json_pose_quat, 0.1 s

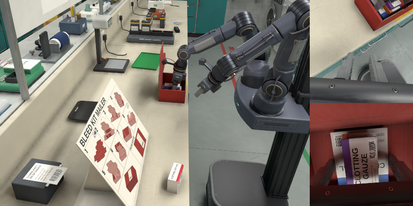R 524 -3 20, 21 0 -98, 0 -100 0, 99. L 396 235 138, 39 -45 -81, -61 -78 14, 29. Base. Camera 494 1404 744, 8 -86 -50, -99 -11 3
{"right": {"position": [0.524, -0.003, 0.020], "rotation": [0.002, 0.994, 0.000, 0.105], "gripper": 0.099}, "left": {"position": [0.396, 0.235, 0.138], "rotation": [0.162, 0.905, -0.290, 0.267], "gripper": 0.029}, "base": [0.000, 0.000, 0.000]}

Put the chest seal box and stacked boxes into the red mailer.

{"right": {"position": [0.524, -0.003, 0.019], "gripper": 0.110}}
